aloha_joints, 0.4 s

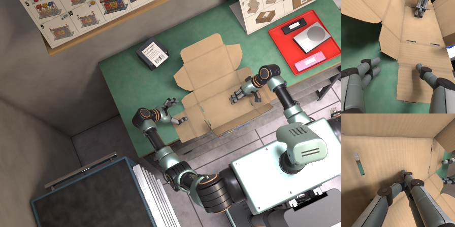R joints 6 -5 85 34 -89 -87, 460 -56 833, 4 63 -78, 4 78 63, 0, tips 0 18 141, 12 13 156, -12 13 156. L joints 21 16 62 60 -89 -5, 523 209 849, 3 -71 -70, -100 -8 3, 76, tips 0 47 146, 12 -46 146, -12 -46 147. Torso joints 801. Base. Camera -18 260 2571, 30 0 -95, -41 -90 -13
[0.366, 0.279, 1.088, 1.051, -1.559, -0.087, 0.60, 0.000, 0.047, 0.146, 0.012, -0.046, 0.146, -0.012, -0.046, 0.147, 0.110, -0.088, 1.487, 0.592, -1.547, -1.512, 0.00, 0.000, 0.018, 0.141, 0.012, 0.013, 0.156, -0.012, 0.013, 0.156, 0.801, 0.000, 0.000, 0.000]

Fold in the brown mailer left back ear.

[0.303, 0.231, 1.224, 1.005, -1.566, -0.004, 0.61, 0.000, 0.048, 0.146, 0.012, -0.046, 0.146, -0.012, -0.046, 0.146, 0.110, -0.092, 1.455, 0.553, -1.529, -1.514, 0.00, 0.000, 0.034, 0.130, 0.012, -0.027, 0.140, -0.012, -0.024, 0.140, 0.800, 0.000, 0.000, 0.000]
